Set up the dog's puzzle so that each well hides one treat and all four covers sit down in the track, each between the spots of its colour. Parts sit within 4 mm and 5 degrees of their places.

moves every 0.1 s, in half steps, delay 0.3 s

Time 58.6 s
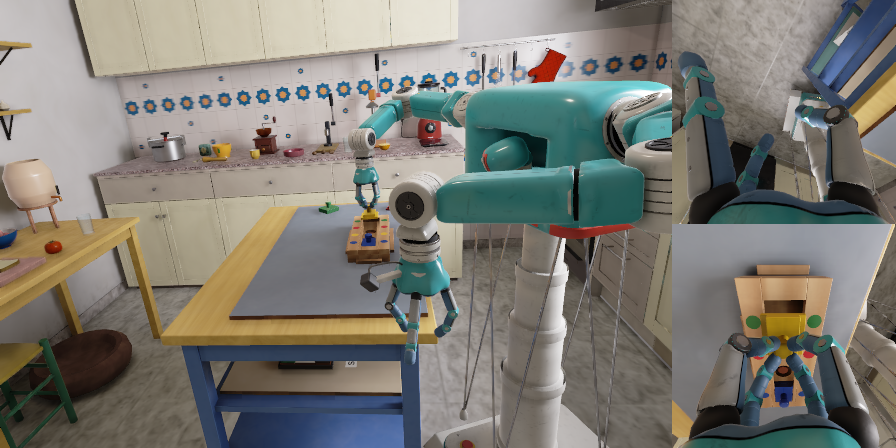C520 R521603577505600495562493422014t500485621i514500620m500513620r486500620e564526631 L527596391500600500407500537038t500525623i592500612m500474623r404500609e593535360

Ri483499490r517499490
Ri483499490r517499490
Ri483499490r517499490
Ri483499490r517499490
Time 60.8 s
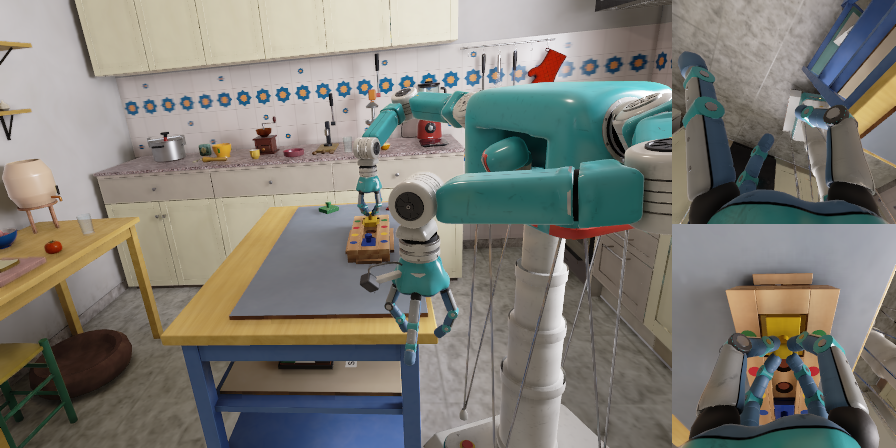C520 R522609577500600499561499421014t500485621i514500620m500513620r486500620e562528631 L527596391500600500407500537038t500525623i592500612m500474623r404500609e593535360

R502496500i483498490r517498490
Rt500509495i483498490r517498490
Ri483498490r517498489
R502498500i483497490r517497489
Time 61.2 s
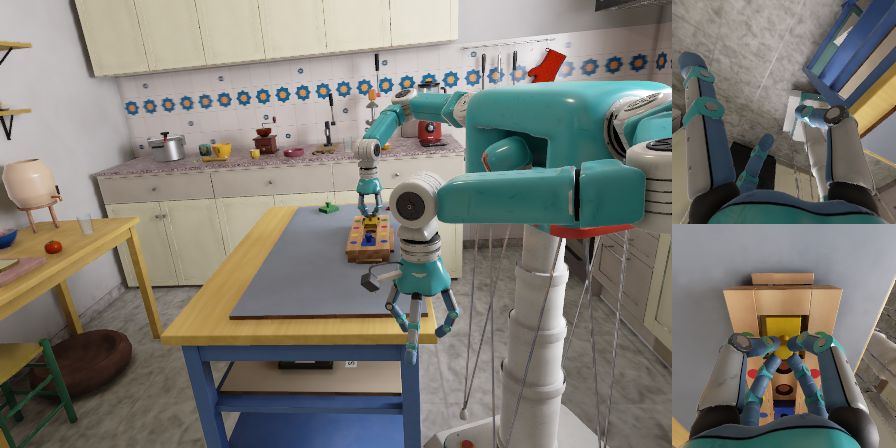C520 R522610577500600499561499421014t500485621i514500620m500513620r486500620e562529631 L527596391500600500407500537038t500525623i592500612m500474623r404500609e593535360

Ri483497490r517497489
Ri483497490r517497489
Ri483497490r517497489
R499498494i483497490r517497489
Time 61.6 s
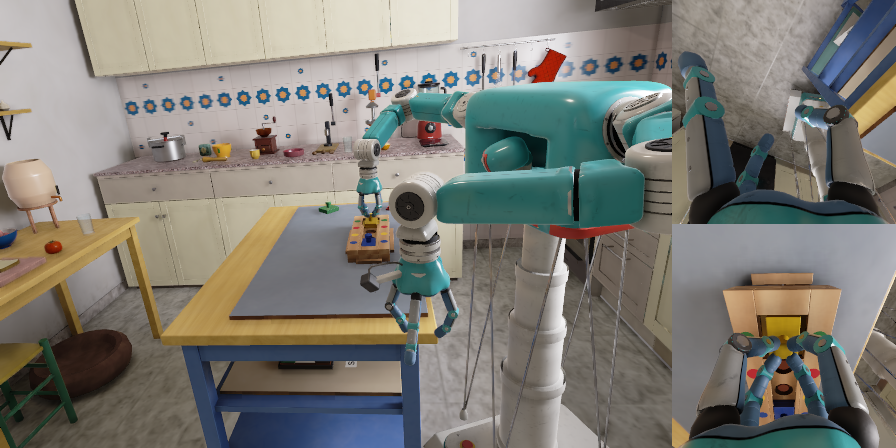C520 R522610577500600499561499421014t500485621i514500620m500513620r486500620e562529631 L527596391500600500407500537038t500525623i592500612m500474623r404500609e593535360

R498500482i483497490m500484490r517497489
R497500462i483497490r517497490
R495500442i483497490r517497490
R492500426i483497490r517497490
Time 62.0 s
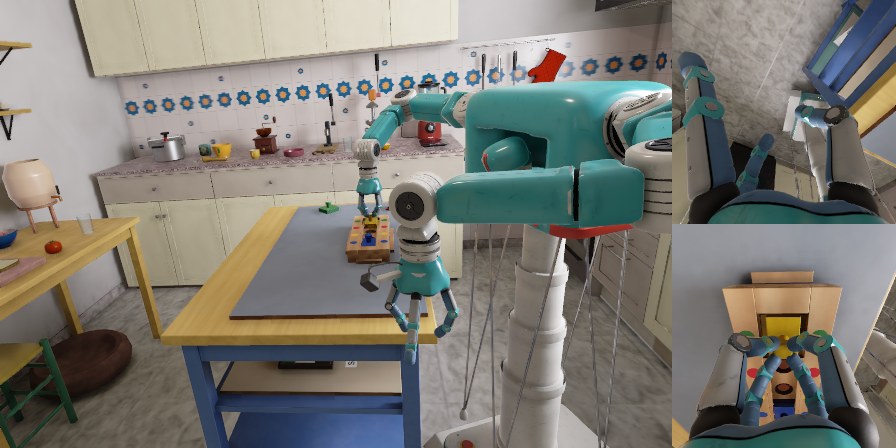C520 R521610576500600499561499421014t500485621i514500620m500513620r486500620e561530630 L527596391500600500407500537038t500525623i592500612m500474623r404500609e593535360

R491500416i483497490r517497490
R491498416i483497490r517497490
R491498422i483497490r517497490
R495498442i483497490r517497490
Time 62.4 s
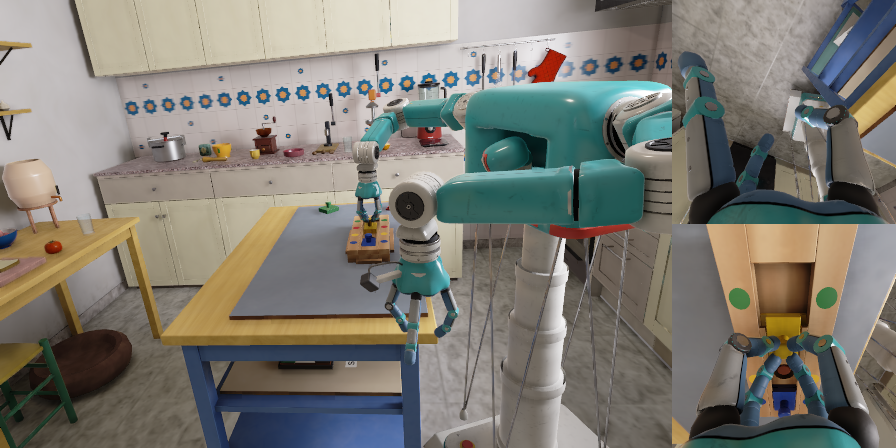C520 R519610561500600500561499421014t500485621i514500620m500512620r486500620e551538623 L527596391500600500407500537038t500525623i592500612m500474623r404500609e593535360

R497500464t500508496i486498492m500487493r514498492
R498500482t500503499i494499498m500495498r506499498
R501498494t500499500i501500500m500501500r499500500
Rt500498500i502500500m500502500r498500500
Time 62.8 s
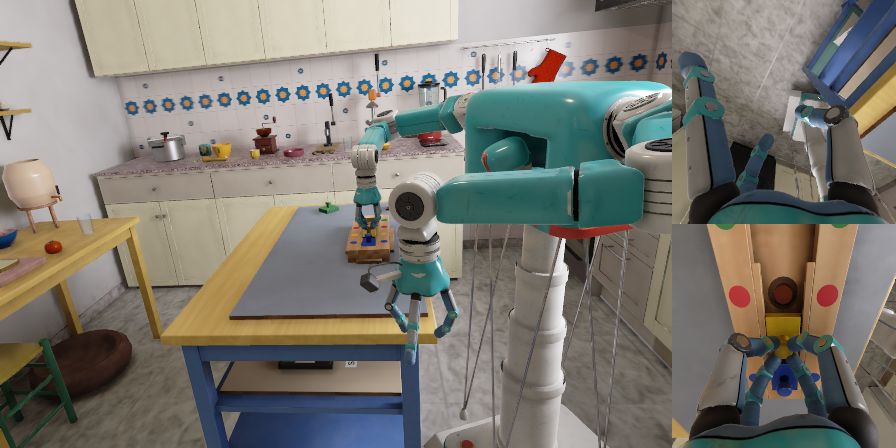C520 R518610548500600500561500421014t500485621i514500620m500512620r486500620e543544614 L527596391500600500407500537038t500525623i592500612m500474623r404500609e593535360

R502500502t500498500i502500500m500502500r498500500
hold
Rt500499500i501500500r499500500
hold
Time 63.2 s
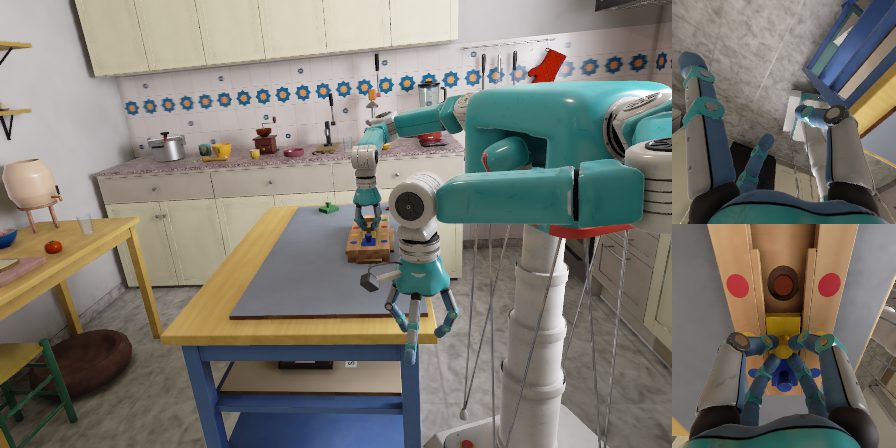C520 R518610547500600499561499421018t500483621i516500621m500515621r484500621e542544614 L527596391500600500407500537038t500525623i592500612m500474623r404500609e593535360

hold
R502480504t500496501i505500501m500506501r495500501
R505460512t500494501i507500501m500508501r493500501
R515454537500504500500i507500502m500508502r493500502
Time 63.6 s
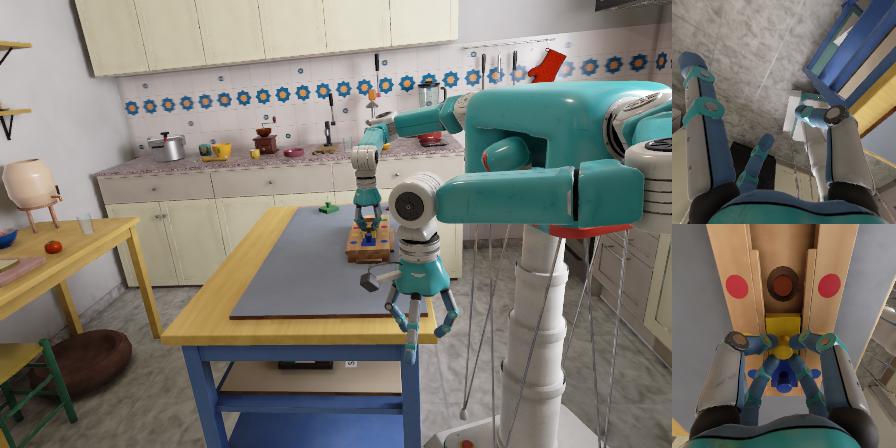C520 R518610547500600499561499421020t500482621i517500621m500515621r483500621e542544614 L527596391500600500407500537038t500525623i592500612m500474623r404500609e593535360

R524460568500508500500t500496501i505500501m500506501r495500501
R532476588498510500500i504500501m500504501r497500501
R536492595498510500500t500498501r498500501
R536502597500510500500m500502501
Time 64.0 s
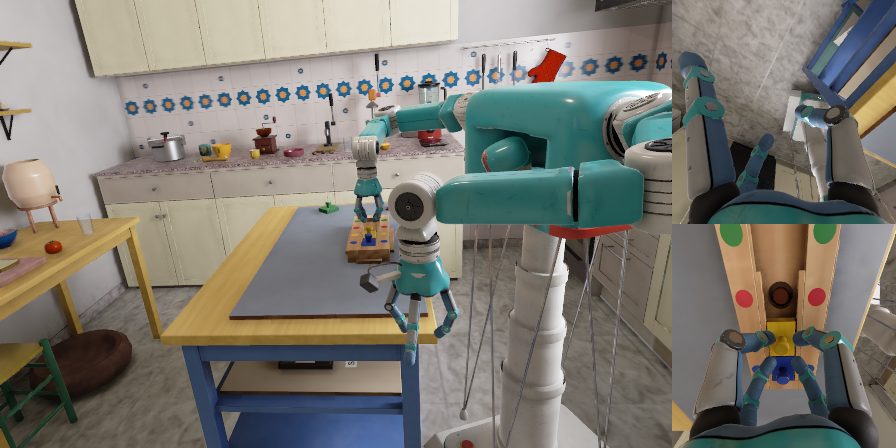C520 R520602555500600500559499419033t500476622i523500622m500523622r477500622e548537621 L527596391500600500407500537038t500525623i592500612m500474623r404500609e593535360

R534504597502512500500i501500501
R536506597500512500500
R536506597500510500500
R536506595500510500500
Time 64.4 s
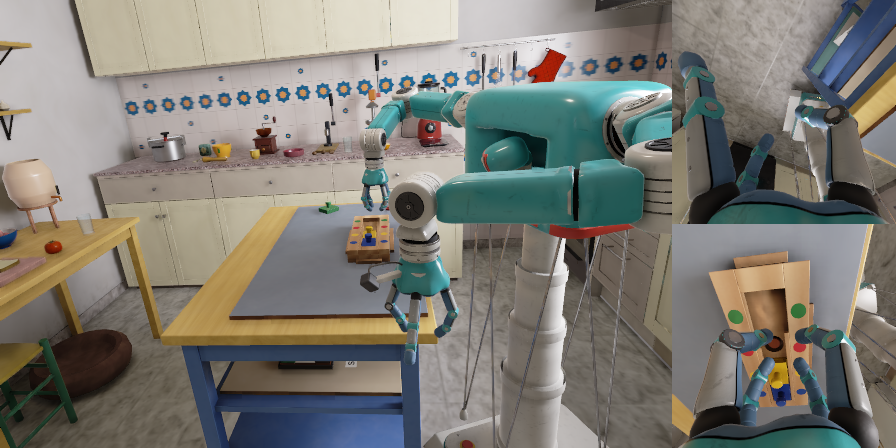C520 R528602576500600499552499414037t500475623i525500623m500525623r475500623e566523633 L527596391500600500407500537038t500525623i592500612m500474623r404500609e593535360

R534506595500510500500
R534506597502510498500
R534506597502510498500
R537506599500510500500
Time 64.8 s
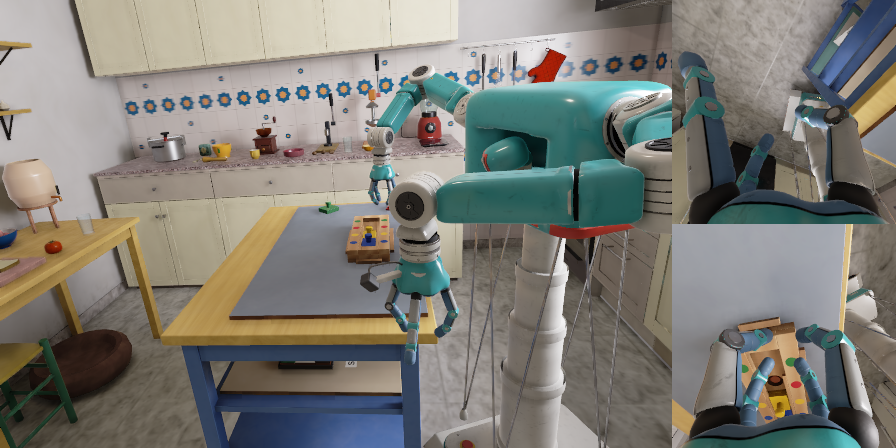C520 R536604597500600499544499410038t500474623i526500623m500526623r475500623e582507634 L527596391500600500407500537038t500525623i592500612m500474623r404500609e593535360

R536506597500510500500e533470491
R534508593502510500500e524484496
R532512588502510500500
R526512568502508500500
